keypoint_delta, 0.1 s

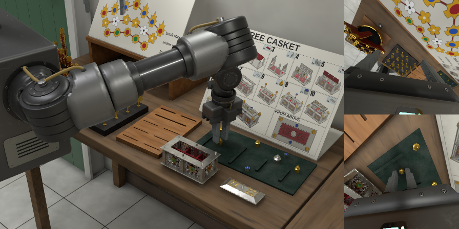R 146 757 1107, 0 100 0, 84 0 54, 22. L -221 501 1483, 0 100 0, 98 0 -20, 110. Base. Camera 788, 0 52 85, 100 -1 0

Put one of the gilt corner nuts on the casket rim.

R500509499500500501500500501 L500500500 B500500500
